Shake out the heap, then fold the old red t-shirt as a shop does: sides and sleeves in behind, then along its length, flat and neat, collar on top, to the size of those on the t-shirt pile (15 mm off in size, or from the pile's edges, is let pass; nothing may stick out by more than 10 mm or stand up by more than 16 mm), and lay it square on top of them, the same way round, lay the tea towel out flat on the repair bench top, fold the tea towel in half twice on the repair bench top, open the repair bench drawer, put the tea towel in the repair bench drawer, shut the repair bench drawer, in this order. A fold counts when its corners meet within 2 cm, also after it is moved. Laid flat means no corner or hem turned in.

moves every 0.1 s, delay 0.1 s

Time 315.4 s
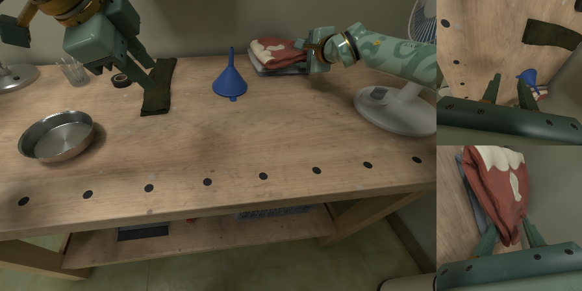C550 R563571411484547587492412546052e597536295 L468546329527589538490463593033e390528289 E500550

R498498507
R499498506
R500498503
R500498501
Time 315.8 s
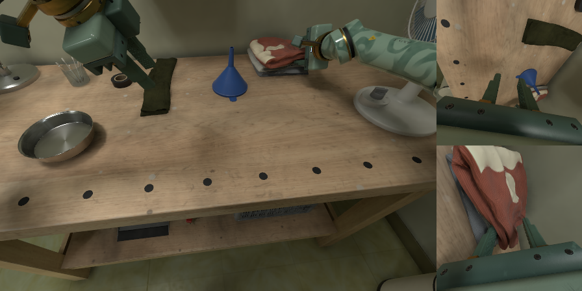C550 R562571413484547587492412546052e593537297 L468546329527589538490463593033e391528289 E500550

hold
R500499500
hold
R500500499500500500460
R500499499500500500460
